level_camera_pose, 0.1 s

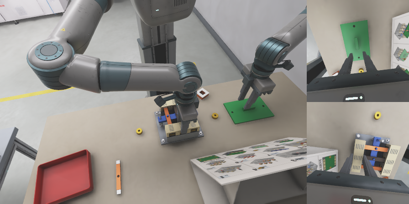R 62 582 342, 0 100 0, -17 0 99, 37. L 345 603 458, 0 100 0, 17 0 -98, 39. Base. Camera 676, -7 78 63, 100 9 0
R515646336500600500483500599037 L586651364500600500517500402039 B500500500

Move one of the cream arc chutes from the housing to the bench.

R515645336500600500483500599026 L586651365
